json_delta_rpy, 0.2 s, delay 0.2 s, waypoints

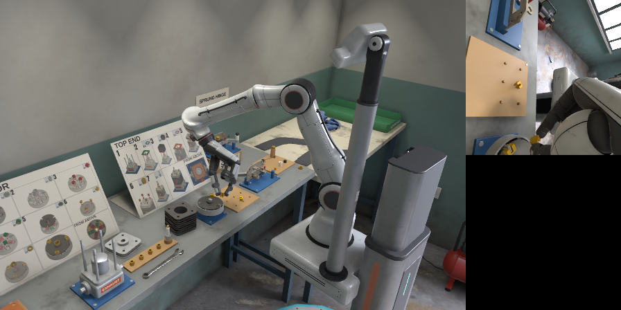R 433 188 98, -33 36 -87, -54 -83 -13, 1, tips 21 51 176, 23 83 178, 9 64 89, -14 60 79, -31 60 72. Base. Camera -522 1084 875, 64 -63 -43, -68 -73 5

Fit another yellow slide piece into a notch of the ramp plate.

{"arm": {"position": {"x": -11.9, "y": 25.1, "z": 8.2}, "rotation": {"roll": -4.3, "pitch": 3.3, "yaw": 26.0}, "grip": 0.00, "thumb": {"thumb_x": 1.0, "thumb_y": 9.0, "thumb_z": -2.5}, "index": {"index_x": 1.1, "index_y": -8.1, "index_z": -2.6}, "middle": {"middle_x": 0.0, "middle_y": 0.0, "middle_z": -0.2}, "ring": {"ring_x": -0.2, "ring_y": 0.3, "ring_z": -0.4}, "little": {"little_x": 0.5, "little_y": 0.0, "little_z": 0.0}}, "base": {"forward": -0.2, "left": 0.0, "turn_left": 0.0}}
